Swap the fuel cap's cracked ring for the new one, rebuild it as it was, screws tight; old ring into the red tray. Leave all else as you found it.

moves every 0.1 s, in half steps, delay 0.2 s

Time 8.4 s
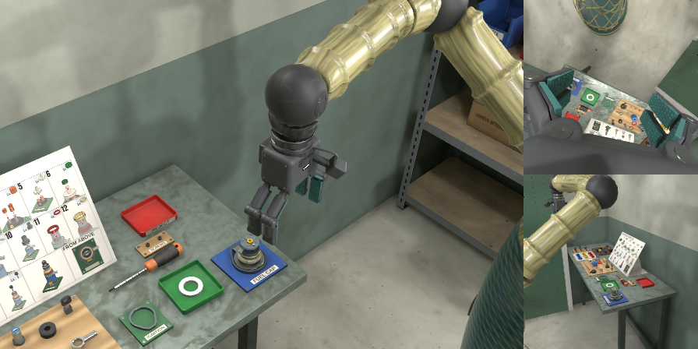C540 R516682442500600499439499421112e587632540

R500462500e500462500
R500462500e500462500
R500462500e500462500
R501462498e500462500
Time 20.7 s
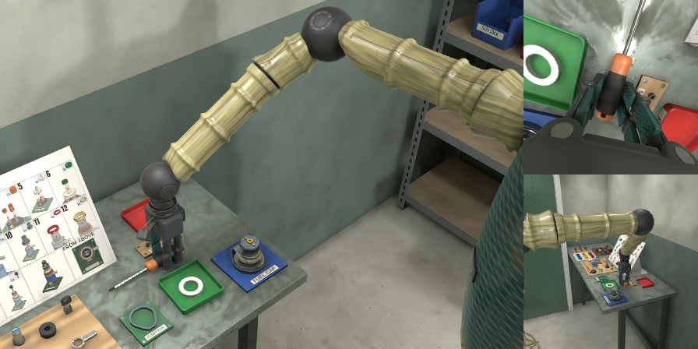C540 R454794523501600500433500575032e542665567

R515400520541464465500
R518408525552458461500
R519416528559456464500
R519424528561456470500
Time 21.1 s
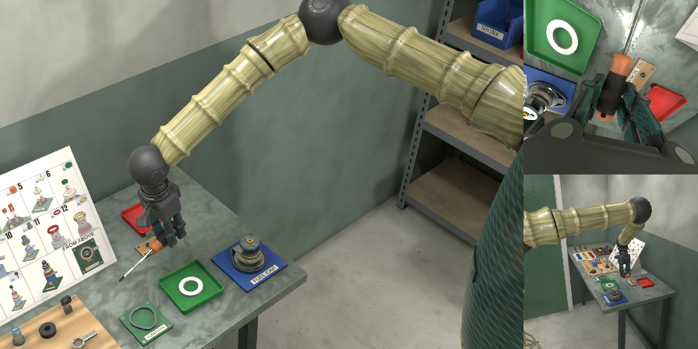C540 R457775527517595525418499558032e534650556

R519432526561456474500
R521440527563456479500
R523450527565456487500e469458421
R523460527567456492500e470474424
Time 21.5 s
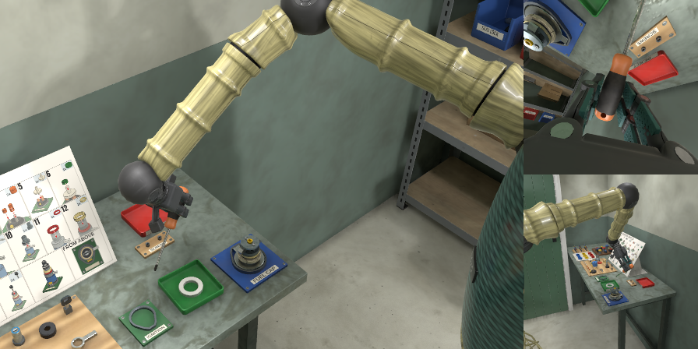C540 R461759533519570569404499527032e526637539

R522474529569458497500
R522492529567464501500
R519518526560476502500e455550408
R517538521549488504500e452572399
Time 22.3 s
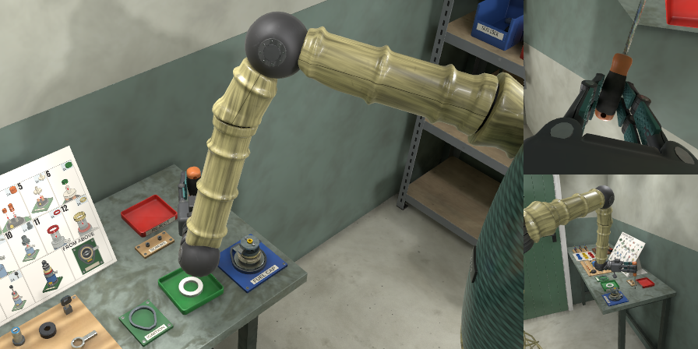C540 R469759544487497599401500487032e511647506

R500512500
hold
hold
hold
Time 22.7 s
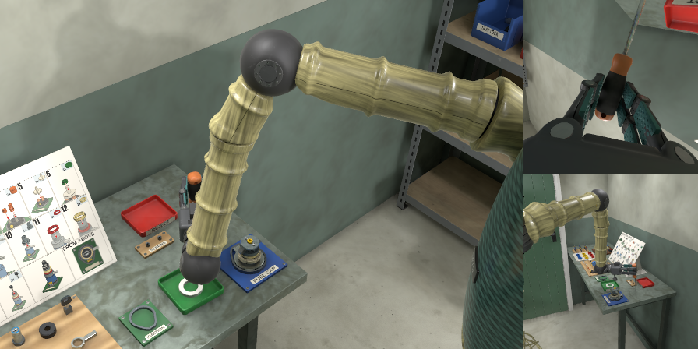C540 R469761543486495599401500486032e510649502

R503510488486500498500
R503510477474500495500
R505508474464500493500
R505506478457500493507
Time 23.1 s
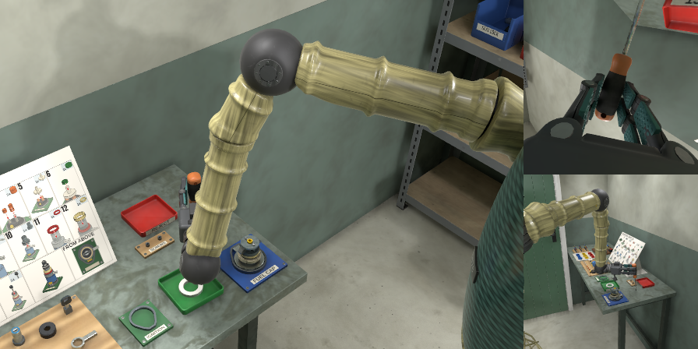C540 R469761542486501599401499486033e511645503

R503504488454500491506
R501502494449500491500
R502500496449500491500
R501500498449500493500
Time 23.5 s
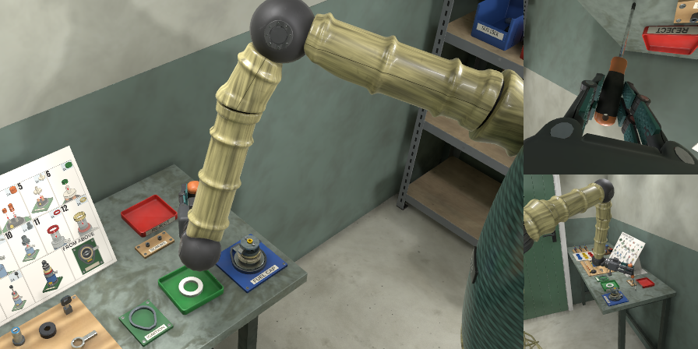C540 R470762538487532594401500486032e517632517

R500500500449500493500
R499502502447500492500
R500504504447500492500
R500504504449500493500
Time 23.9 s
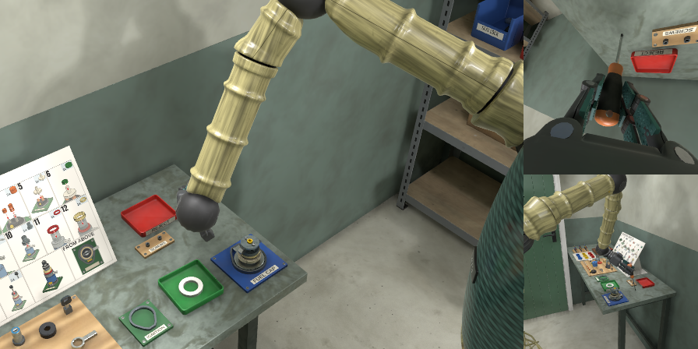C540 R470762537490565575401500486031e530623538

R500504504449500493500
R499504506449500491500
R499504506457500494500
R500504504468500497490
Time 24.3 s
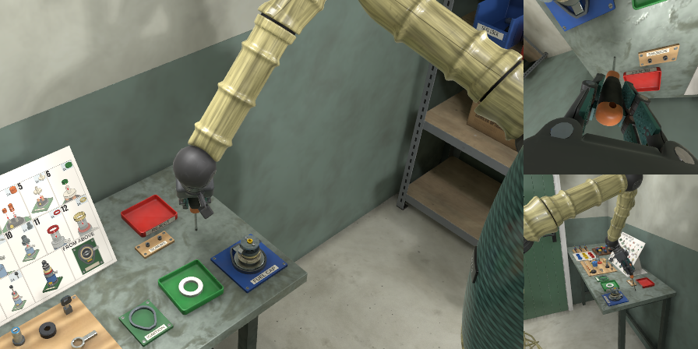C540 R470762538494589545401500486031e545623559

R499504502484500497500
hold
hold
hold
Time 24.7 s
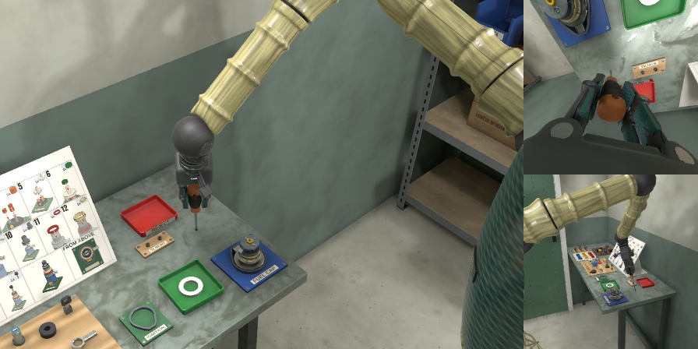C540 R469762539497596527401500486030e550626566

R502504501
hold
hold
hold
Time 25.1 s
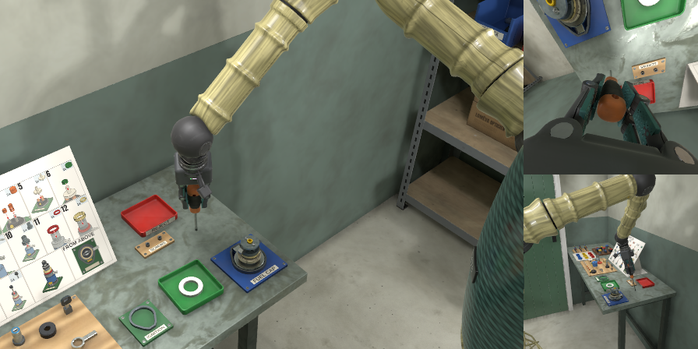C540 R469762538496596528401500486030e550626566

Re506522516
Re518540534
Re525552543
Re525560543
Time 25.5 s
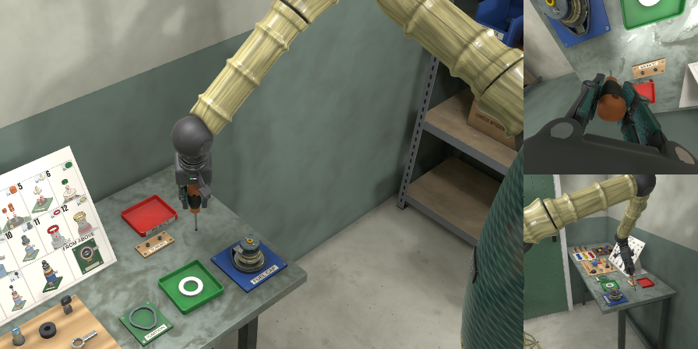C540 R469762538497596528401501486030e552630569

Re525558539
Re521558533
Re524560534
Re520560528
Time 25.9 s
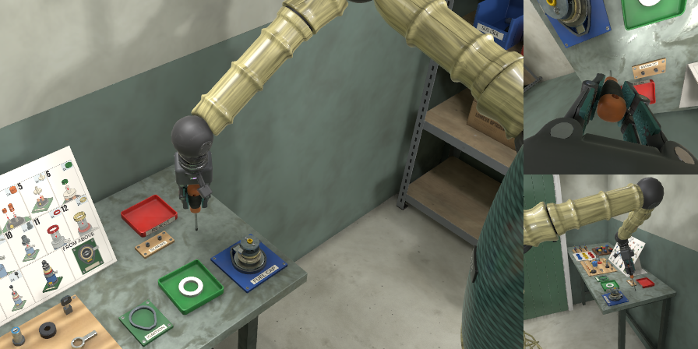C540 R470762538497596528401501486030e557642578

R499502502e523558527
Re522562525
Re523560523
Re517554516
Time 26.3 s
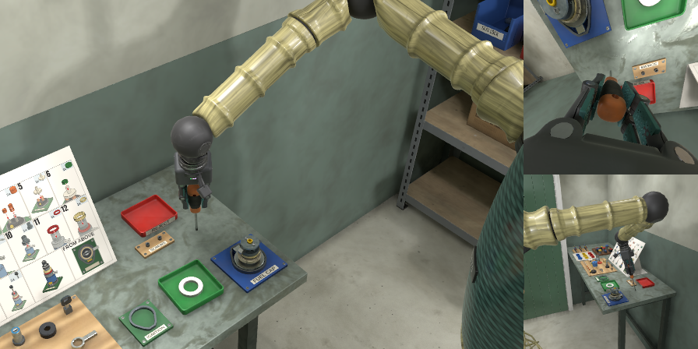C540 R469762539497596527401501487030e562655583

Re520552515
hold
Re522562514
hold
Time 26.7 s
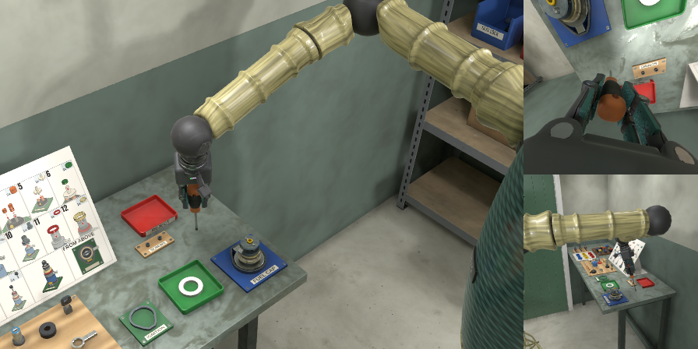C540 R470762538497596528401501487030e564663586

R500500500
R500500500499500502500
hold
hold
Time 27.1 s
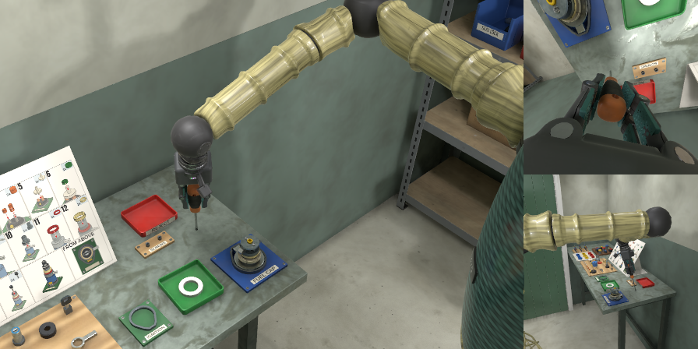C540 R470762539497596527401500487030e565663586

R498482506496500500500
R500462511491504501500
R506448507488528503500
R514448497487556505500
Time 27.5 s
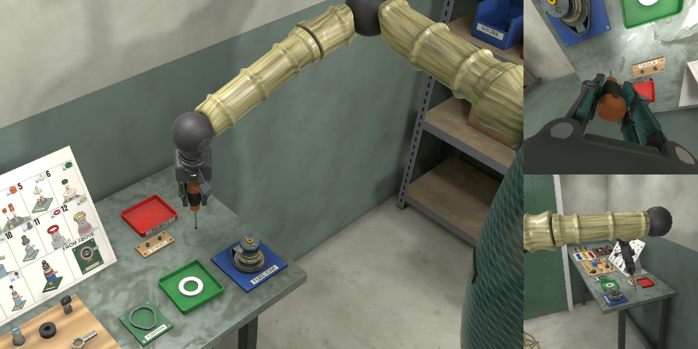C540 R469758540497597524401500488030e567662587

R518450488491580507500e514494508
R523458482493594506500
R528462480494600508500
R532462481494602508500
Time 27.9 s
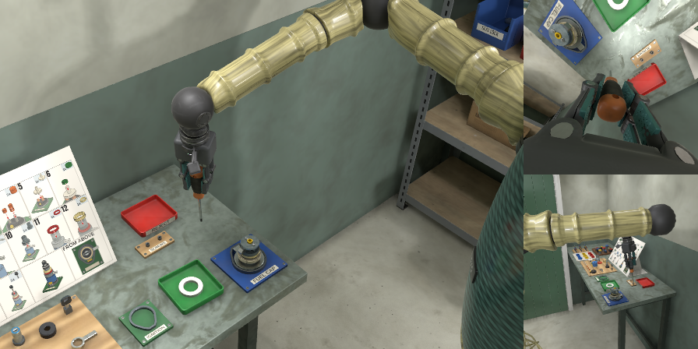C540 R473748538503599516410496542030e571660589

R537462481494602508500e531498518
R538462482494602508500
R540464483492598508500
R538464482492596508500
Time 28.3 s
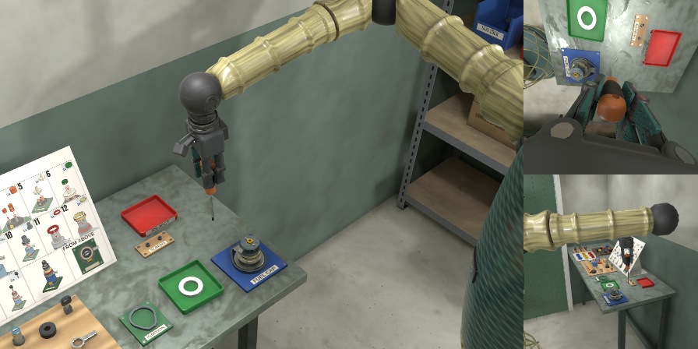C540 R481740534506600508465494594030e577658593

R538472482495598507500
R537482479498596506500e531500513
R534492478498596504500e526504511
R529502478499598502500e517506507
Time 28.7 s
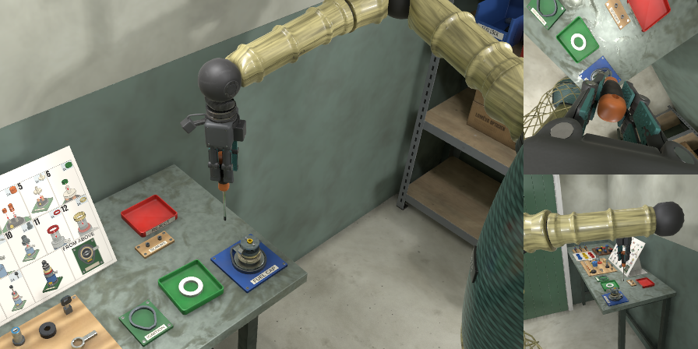C540 R489734530503600501537498593030e586657597

R526508476500596500500e509502504
R524510475500596500500e507502503
R526508476500594500500e509506504
R524506480500586500500
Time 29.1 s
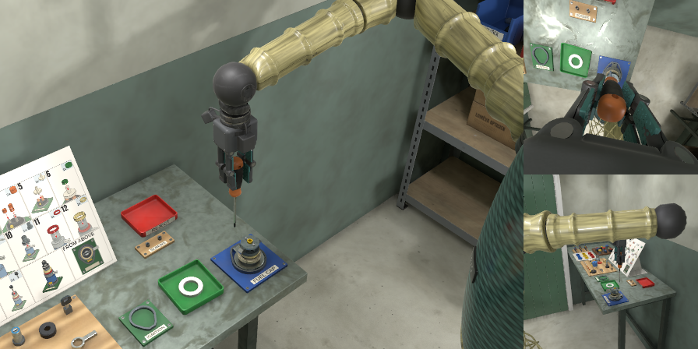C540 R495735525502600498590499544030e589657598

R520506485500570500500
R511504490500546500500
R506500492500524500500
hold
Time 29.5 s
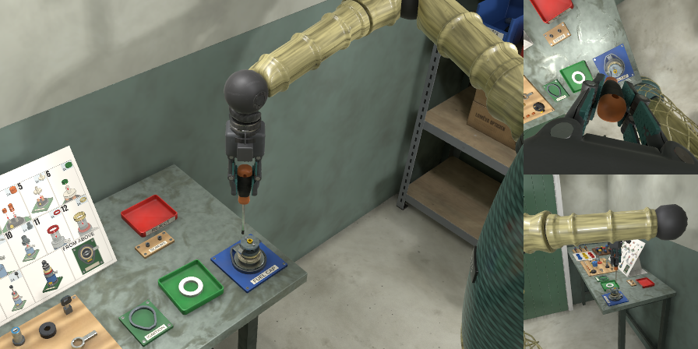C540 R499737522501600498600499494030e590658599

hold
hold
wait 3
R501500498500502500500
hold
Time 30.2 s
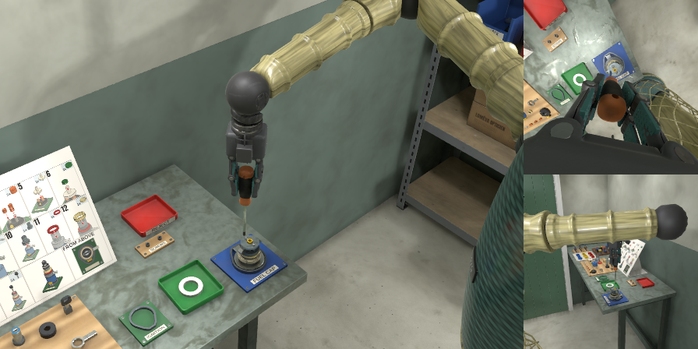C540 R499737522501600498600499491030e590658599

R502504505
R507510514501500498500
R509514515
R506514507
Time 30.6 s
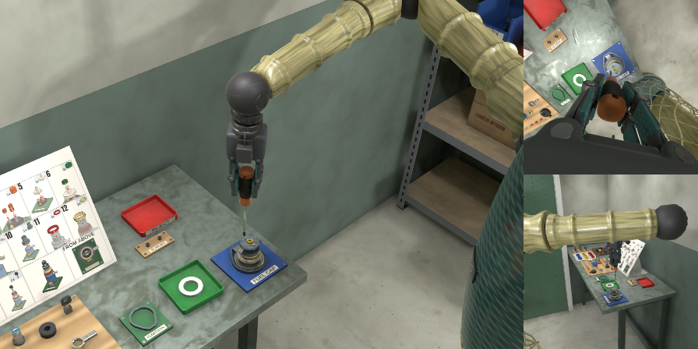C540 R500738522501600498599499490030e592658599

R502514501
R499516497
R499514497500482500500
R501506498500450500500e496506498
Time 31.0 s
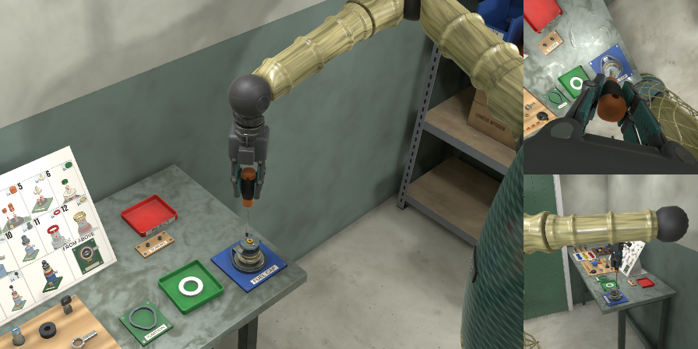C540 R501741524501600498599499490030e592659599

R503506499500424500500
R502506501500408500500
R502506501498402499500e498502499
R500506500500400500500
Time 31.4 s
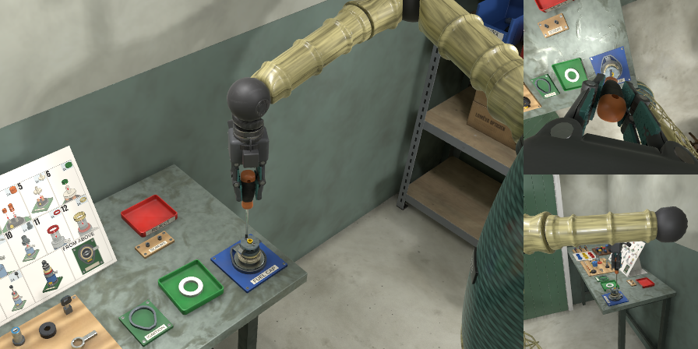C540 R501742524502600499595499531030e591659599

R501506498500398500500
R501504498501396498500e497502501
R500504500500394500500
R502504501498392499500
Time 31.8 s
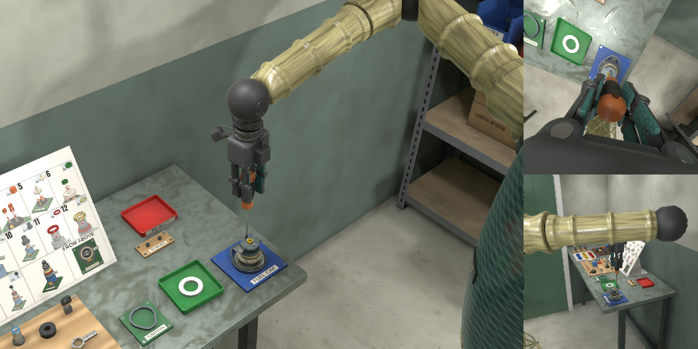C540 R501742524502600500548499588030e590659599

R500504500498394499500e502502501
R500504500500396500500
R500504500501398498500
R500504500500400500500
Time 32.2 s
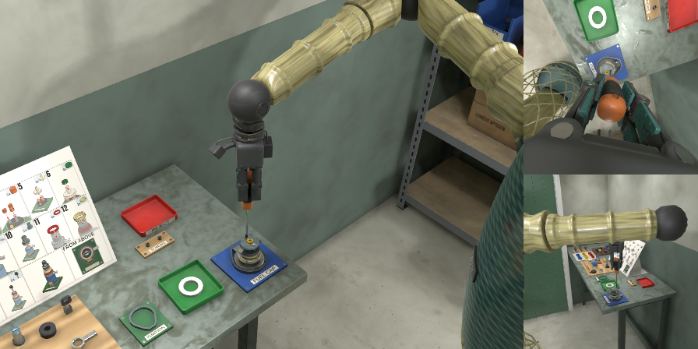C540 R501742524502600502471499596030e591659599

R500504500500400500500e502504501
R497504501498398499500
R497504501498398499500
R498504499500398500500e504502502
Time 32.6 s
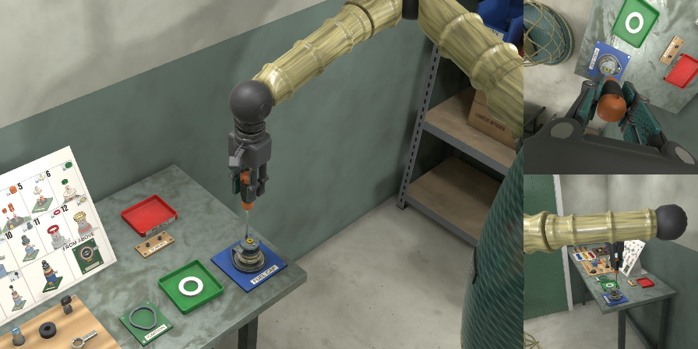C540 R501742524500600503413499550030e591658599

R499504497500398500500
R498504499500398500500
R500504500500398500500e507504503
R500504500500400500500
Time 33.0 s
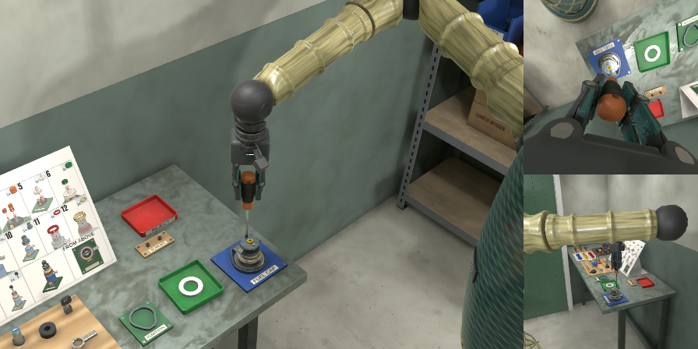C540 R501742524499600502403500475030e591658599

R499504497500400500500
R499504497500400500500
R499504497500400500500e502504501
R499504497498400499500
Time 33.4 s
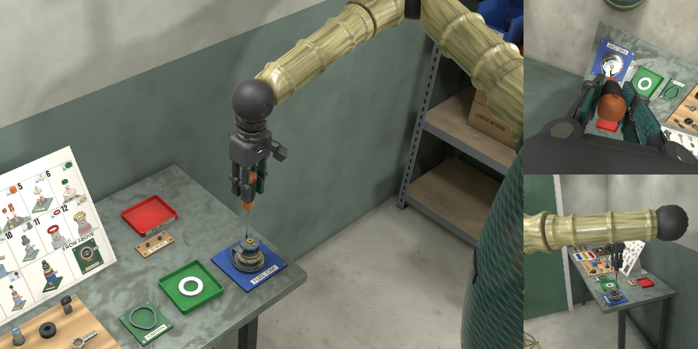C540 R500742524498600500455499411030e592657599

R500504500498420499500
R501504498498460499500
R501504498
hold
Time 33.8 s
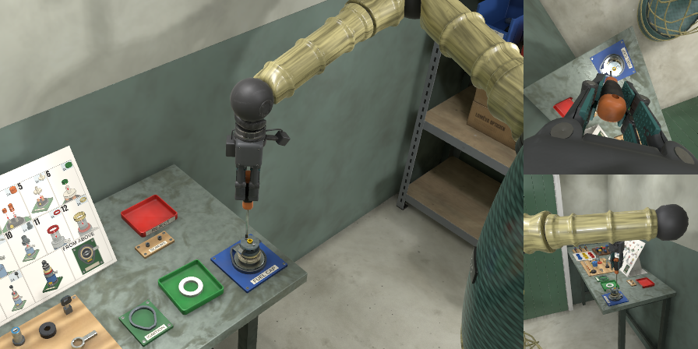C540 R500742524498600499506499400030e592657599

hold
R501496498500516500500
R501490498500536500500
R500490500500564500500e502502501
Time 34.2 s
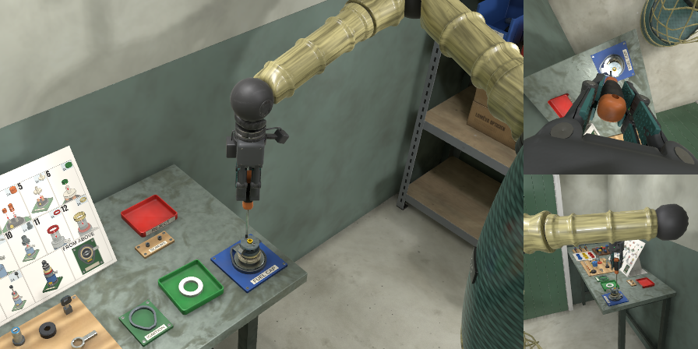C540 R500742524498600499507499400030e592657599

R502494501500588500500e502508501
R503498499502598501500
R501498498501600503500
R501498498501602503500
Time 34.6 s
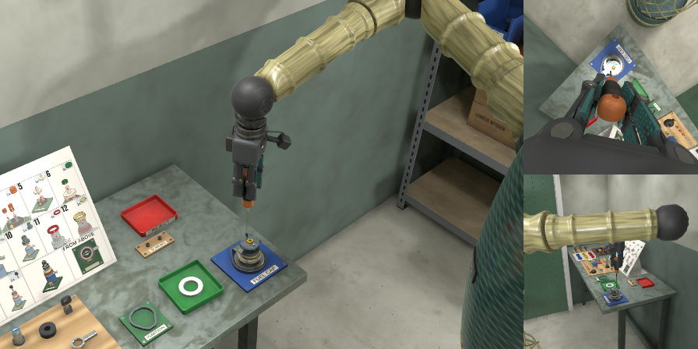C540 R501741525498600500455499411030e593658599

R501498498500600500500e494504498
R501498498500600500500
R501500498500600500500
R501498498500600500500
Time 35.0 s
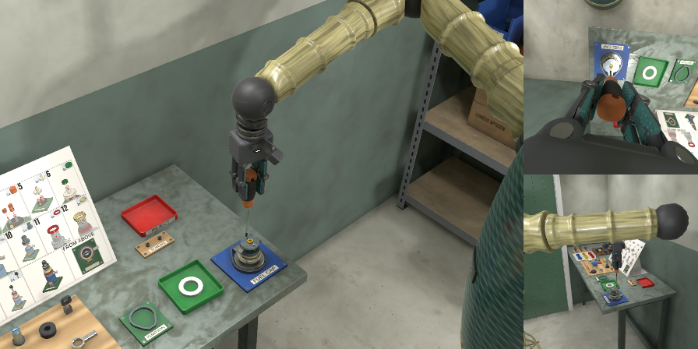C540 R501740525499600502403499476030e592658599

R501498498502600501500e494502498
R501500498502600501500
R501500498500602500500
R501498498500600500500e496506498
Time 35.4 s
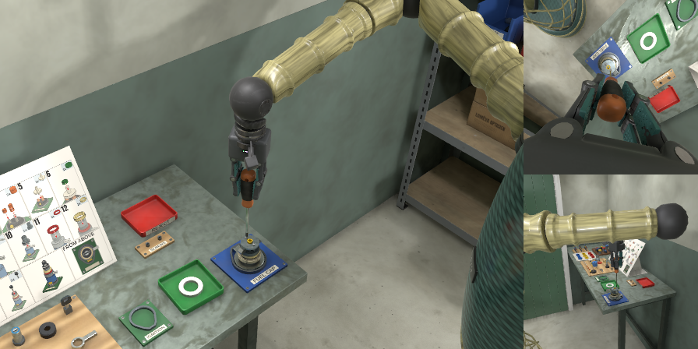C540 R501740524500600503409499540030e591657599

R501498498502600501500
R501500498502600501500
R499498497501600503500
R499498497501604503500e502504501
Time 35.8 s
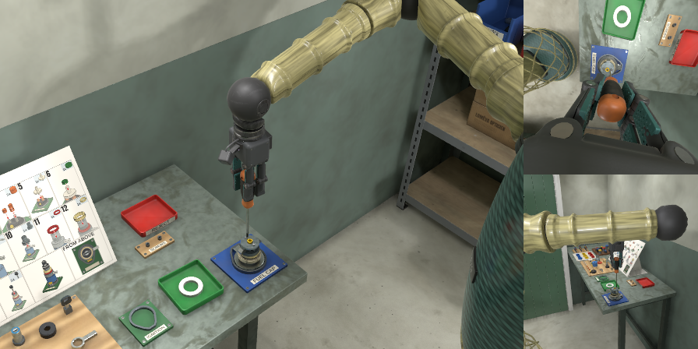C540 R501740524502600502462499592030e590658599

R501498498500604500500
R501500498500604500500
R499500497500604500500e502500501
R499498497502602501500
